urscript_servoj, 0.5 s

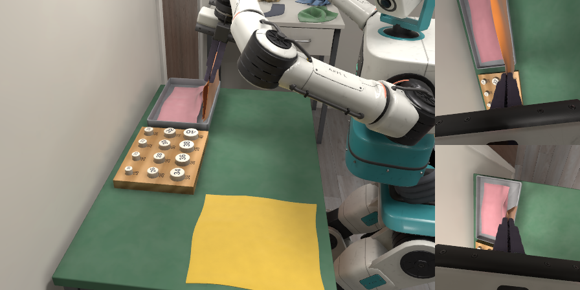R joints 115 32 -90 83 -78 91 -48, 549 -134 1030, 25 12 -96, -95 -17 -27, 2. L joints 114 22 -86 87 -82 96 -15, 511 71 1028, 26 -2 -96, -95 -16 -26, 2. Torso joints 254. Base. Camera 200 1015 1468, 25 -80 -55, -95 -30 0
servoj([2.0034, 0.5501, -1.5741, 1.4399, -1.3530, 1.5840, -0.8401]) # right
rq_move(251) # right
servoj([1.9919, 0.3857, -1.5054, 1.5165, -1.4245, 1.6805, -0.2667]) # left
rq_move(251) # left
set_torso([0.254])
set_base([0.000, 0.000, 0.0000])

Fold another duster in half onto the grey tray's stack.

servoj([1.9576, 0.5441, -1.6020, 1.2479, -1.4481, 1.4400, -1.0385]) # right
rq_move(255) # right
servoj([1.9806, 0.2155, -1.5835, 1.2592, -1.5690, 1.5546, -0.3725]) # left
rq_move(254) # left
set_base([0.000, 0.000, 0.0004])
